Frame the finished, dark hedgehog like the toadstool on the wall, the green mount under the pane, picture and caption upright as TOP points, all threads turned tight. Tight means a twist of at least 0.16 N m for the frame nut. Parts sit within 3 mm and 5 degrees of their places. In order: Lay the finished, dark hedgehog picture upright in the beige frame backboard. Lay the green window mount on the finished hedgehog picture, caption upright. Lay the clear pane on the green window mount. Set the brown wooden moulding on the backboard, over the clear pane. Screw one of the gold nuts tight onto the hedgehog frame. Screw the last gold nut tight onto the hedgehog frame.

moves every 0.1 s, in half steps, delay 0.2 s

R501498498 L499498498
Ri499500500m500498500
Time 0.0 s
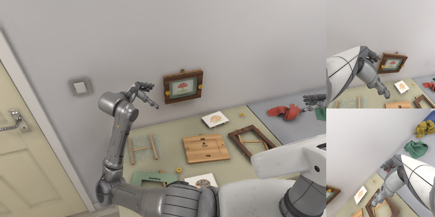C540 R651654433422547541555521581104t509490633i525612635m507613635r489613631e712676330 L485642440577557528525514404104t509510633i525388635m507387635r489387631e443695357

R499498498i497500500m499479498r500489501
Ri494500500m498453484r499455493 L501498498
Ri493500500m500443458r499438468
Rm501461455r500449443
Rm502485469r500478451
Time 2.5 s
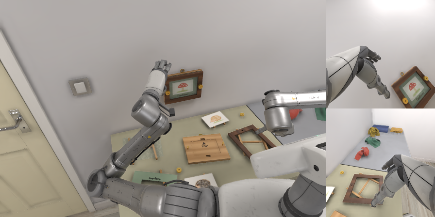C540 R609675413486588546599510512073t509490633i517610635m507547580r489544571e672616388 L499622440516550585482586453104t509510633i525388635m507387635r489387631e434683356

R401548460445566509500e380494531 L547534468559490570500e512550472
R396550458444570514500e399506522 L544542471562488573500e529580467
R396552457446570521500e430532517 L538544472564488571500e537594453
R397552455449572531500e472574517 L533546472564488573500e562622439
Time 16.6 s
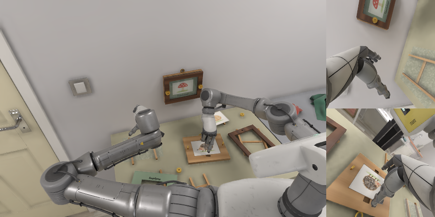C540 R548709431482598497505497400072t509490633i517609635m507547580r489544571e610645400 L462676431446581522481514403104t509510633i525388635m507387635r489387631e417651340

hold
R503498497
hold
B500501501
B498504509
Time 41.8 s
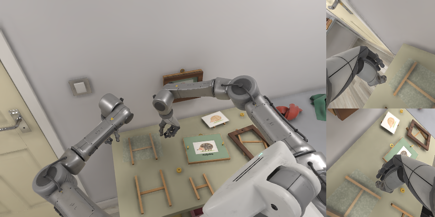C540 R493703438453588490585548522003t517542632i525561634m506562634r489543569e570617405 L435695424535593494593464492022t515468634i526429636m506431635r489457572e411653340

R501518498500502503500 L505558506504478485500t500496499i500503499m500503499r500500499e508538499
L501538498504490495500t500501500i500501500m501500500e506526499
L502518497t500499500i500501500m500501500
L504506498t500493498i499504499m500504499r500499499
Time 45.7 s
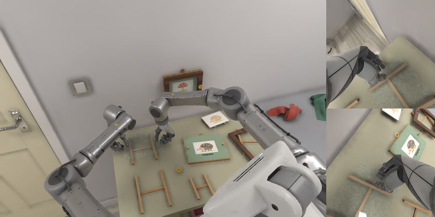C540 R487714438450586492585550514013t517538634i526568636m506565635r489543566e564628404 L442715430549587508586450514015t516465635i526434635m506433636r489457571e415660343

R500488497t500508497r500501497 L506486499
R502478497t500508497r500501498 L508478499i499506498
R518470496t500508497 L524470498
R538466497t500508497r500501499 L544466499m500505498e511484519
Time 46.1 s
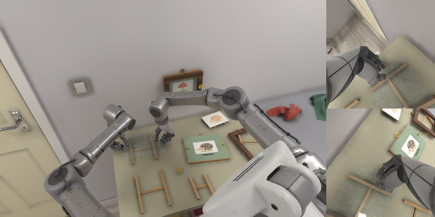C540 R487714438450586492585551514013t517538634i526568636m507565636r489544563e564628404 L442714430549587508586450514015t516465635i526434636m507434636r489457571e415660343

R555476497t500508497r500502499 L561474500
R568490494500502500500t500508498e554478512 L572486498500502500500
R572498495t500508498e555480510 L578492500m499504498
R572498495t499508498 L580494499500502500500
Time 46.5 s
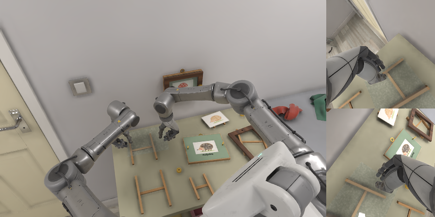C540 R495708438450586492585551514012t517538633i526568636m507565636r489546561e572622406 L449709430549587508586451514014t516465635i525435635m507435635r489457571e416657346

R573498494t499508498 L578496497
R573498494500502500500t499508498 L580494499500502500500
R572500495t499508498 L580494499e534484534
R572500495t499508498 L578496500500502500500e533476533
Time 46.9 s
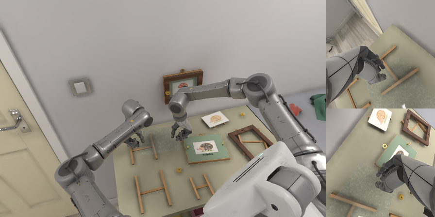C540 R510708438449586493585551513012t517538633i526568636m507565636r489547560e587617408 L465708430548587507586451513014t516465635i525435635m506435635r489457571e422659351

R572498495500502497500t499507498 L577496499e538490532
R571498494t499507498m500494497 L578494497500502500500
R571500494498502499500t499508498 L578494497
R572500495t499507498 L578494497500502500500m500504499
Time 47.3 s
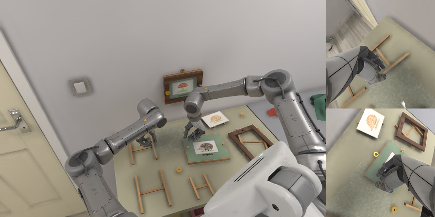C540 R527708437448585494585552512012t517538634i526568636m507565636r489547560e602614408 L481708430548588507587452512014t516465635i525435635m506435635r489457571e429656357

R572500495t499507498 L578496497500504500500i499504499
R571500494501500498500t499507498 L577496499
R569500493501502498500t499507497e552490485 L577494499m500504498
R569498493t499507497 L575494498500502500500i500505499
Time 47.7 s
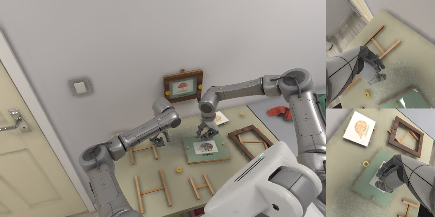C540 R543708437448585494584553510012t517538634i527568636m507565636r489547560e617612405 L497708430547588506587453511014t516465635i525434635m507434635r489457571e438657363

R569498493t499507498 L575496498
R568502494498500499500t499507498 L572498498
R556504496t499507498 L562502498
R544508496t499507498 L551506497
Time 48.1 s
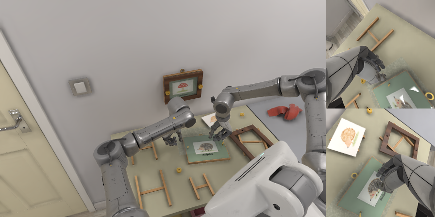C540 R559708436447585495584553510012t517538633i526568636m507565635r489547560e630611401 L513707430547588505588453510014t516465635i526434636m507434635r489457571e450658368

R522510494501500498500t499507498 L528508497m500504499e524500508
R504512495t499507498 L510510497
Rt499507498i498491497 L501504498501502498500i499506498
Rt499508498m500497499
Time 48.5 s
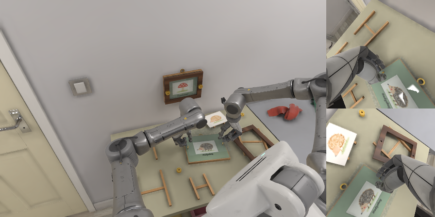C540 R569710436447584494584554509012t517538633i526568636m507564635r489547560e638612398 L523709430546588505588453510014t516465635i526434636m507434635r489457571e457658371

Rt499508498
R497502498t499508498i499494498 Li499503499
Rt498508498 L504498498
Rt498508498 Li499502499
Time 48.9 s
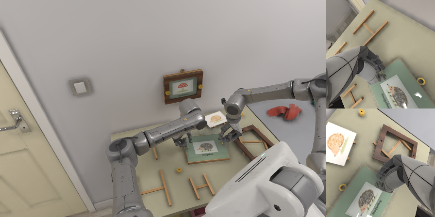C540 R569711436447584495584554509010t517538633i526566635m507563634r489547560e638612398 L523710430547588505588453510013t516465635i526436635m507434636r489457571e457659371

Rt498507498
R497496498500500497500t498507498 L502496497m500505498
R498490496501500496500t498507498 L502492497501500496500i500502499m500505497
R495490494t498507498 L501492496i500501500
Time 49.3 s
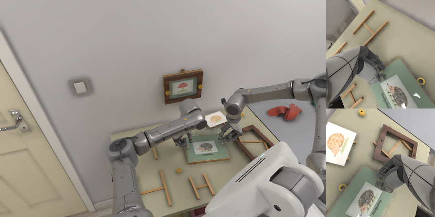C540 R569711436447584494584554509010t517539633i526566635m507563634r489547560e638612398 L523710430547588505588453510014t516465635i525436635m507434636r489457571e458659371

R493492489t498507498 L499494492m499503498
R495496486500502497500t498507498 L494496488i501498501m500497502
R497496485t498507498 L494498488500502500500i501497501
Rt498507498 L496500492
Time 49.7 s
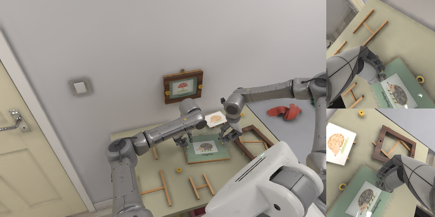C540 R569710435448585495585553509010t517539633i526566635m507563635r489547560e638611398 L524709430548588505587452509011t516465635i525437635m507438633r489457571e457659371

R498498493501500496500t498507498 L496502495500500497500i500499500m500499500
R496498495501500493500t497507498 L496504495501500496500m500499500
R495498496501500493500t497507498 L496506495501500496500
R495498496501500493500t497507498 L497510498501500493500
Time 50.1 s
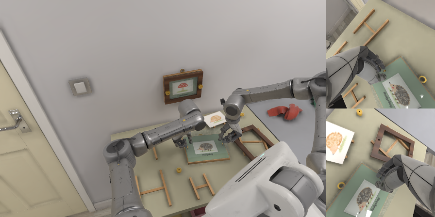C540 R568710433448586495585552508010t517539633i526566635m507563635r489547560e637610398 L523709428548587505587451509014t516465635i526434636m507435635r489457571e455659370

R497498498502498491500t497507498m499496498 L498514499501500493500i500497501
R496498499502498491500t497506498e475492509 L500516497501500493500
R493500499502500491500t497506498 L500520497499500492500i501493503
R493502499500500490500t497506498i499492498 L501522496499500492500i501491503m500496502
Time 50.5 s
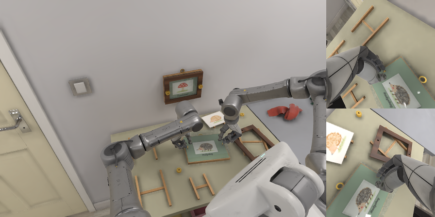C540 R568709433453588495588548509011t517539633i526568635m507564635r489547560e635610399 L522711428552585505585447509011t516465635i525439634m507436634r489457571e453661369

R494502498500500490500t497505499 L502524497501502493500i502488504m500494504
R494502498502500491500t496505499m500493497 L505524496501502493500i503485505m500492505
Rt496505499 L508524496i503482506m501489506
R494504501499498494500t496504499m500493497 L508524496i504479506m501487507
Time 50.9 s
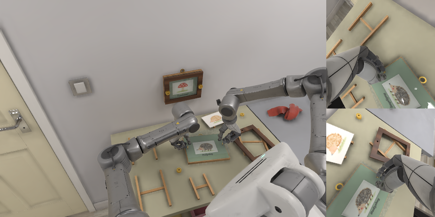C540 R568709433457590496590544508012t517540633i526570636m507566636r489547560e631608400 L521712428557582506582443508006t516465635i524444632m506441632r489457571e450663367

R494504501t496504499 Li504477506m501485507
Rt496504499 Li504475507m501484508
Rt496504499 Li505473507m501482508
Rt497503499i499492498m499495497 L508522496t500501500i505470507m501480509
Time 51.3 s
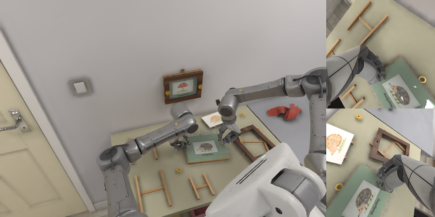C540 R568709433458590496590543509013t517540633i526571636m507566636r489547560e631608400 L521712428558581506581442508005t516465635i524445632m506441632r489457571e450664366

R494502498501498498500t499501500i500497500m500498500 L510512497498498499500t499504500i505464506m501475508
R494500501500498503500t500499500i500501500m501500500 L508500499t499507500i505458504m501470507
R496498499498498506500m500501500 L508492499499498502500t499508500i504456501m501468505
R498498499498498509500t500498500i500500499 L506488499498498509500i504461500m501472503
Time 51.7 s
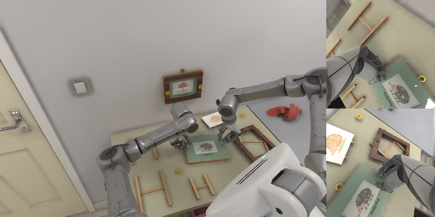C540 R568709433457590496590543509013t517540633i527571637m507567637r489547560e631608400 L522711428558581506581441508011t516466635i524440634m507437634r489457571e450663367

R500496500499500507500i500501499m500501499 L502490501500500510500i500496499m500490500
R502492497501500506500t500498500i500502500m500501499 L498490499500500510500i498521500m500513497
Rt500499500 L497504498500500510500i498523500m499517497
Rm500501500 L499514502499500507500i499514499m500513498
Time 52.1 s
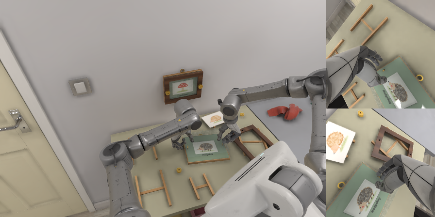C540 R567710433452587495587549509016t517538633i527573636m507568636r489547560e635609399 L523709429554584506583445509054t515473634i528400636m507406638r489457571e453661369

Ri499499500 L499518504
R498500499 L500518503
L501512498
L500504497
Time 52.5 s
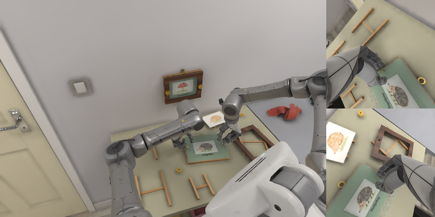C540 R567709433450587495586550509019t516537633i526575637m507569636r489547560e636609398 L523711430550586505586450510034t515474635i526424635m507424636r489457571e455661370

Ri500498499 L500500497
hold
Ri500498499
Ri500498500
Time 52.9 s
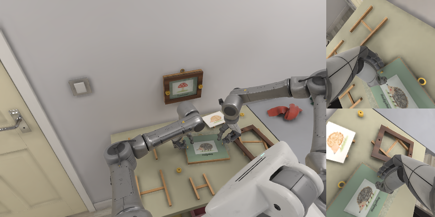C540 R567709433450587495586550509019t516537633i526575636m507570636r489547560e636609399 L523713430550586505586450509033t515474635i526424635m507424636r489457571e456662369

hold
hold
R498496496 L495498496
R495496496
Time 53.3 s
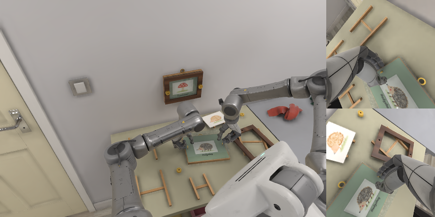C540 R567709433450587495586550509019t516537633i526574636m507570636r489547560e636609399 L523713430550586505586450510033t515474635i526424635m507424636r489457571e456662369

L496500495
L498500496
Ri500499500
hold
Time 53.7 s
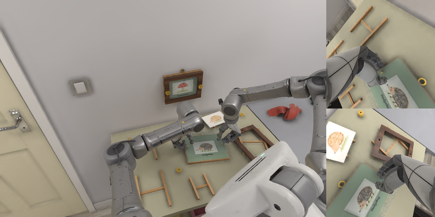C540 R567709433450587495586550509018t516537633i526574636m507570636r489547560e635609399 L523713430550586505586450510033t515474635i526424635m507424636r489457571e455662369

L502498497
L505498496
L507498498
L508496499
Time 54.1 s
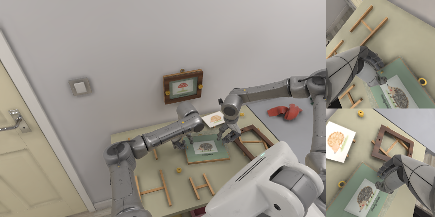C540 R567709433450587495586550509019t516537633i526574636m507570636r489547560e635609399 L523713430550586505586450510033t515474635i526424635m507424636r489457571e455662369

L507494498
L504494498
L502492497i499501500
R500498497m500499500 L502492494i499502500
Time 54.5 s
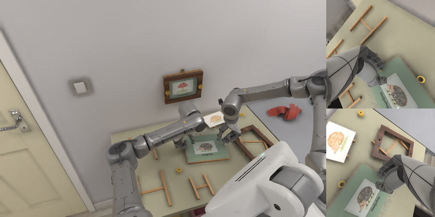C540 R567709433450587495586550509019t516537633i526574636m507570636r489547560e635609399 L525713430550586505586450510034t515474635i526423635m507424636r489457571e457662370

R501498496 L502496491m499501499
R502498494 L502498491i500503500
R502496497 L503498492i500503500
L503498492
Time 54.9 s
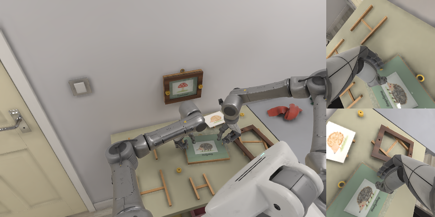C540 R567709433450587495586550509019t516537633i526574636m507570636r489547560e636609399 L525712429550586505586450510034t515474635i526423636m507424636r489457571e457662370

R500498497m500499500 Li499503500
R498498496 L498500496i499503499
Rm499498500 L498504496
L500504497i500503499m501500500
